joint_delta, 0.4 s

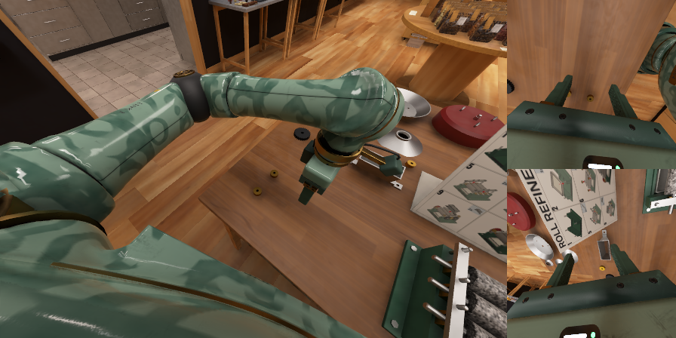R joints 126 64 -93 98 -124 113 102, 528 -375 1148, 33 0 -94, -91 26 -32, 68. L joints 89 9 -78 109 130 -129 39, 378 -19 979, 1 0 -100, -96 26 -1, 68. Torso joints 295. Base. Camera 150 29 1320, 53 23 -82, 40 -92 0

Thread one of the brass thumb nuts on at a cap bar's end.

R500499500500500501501500 L491529493522485513521500 B500500500
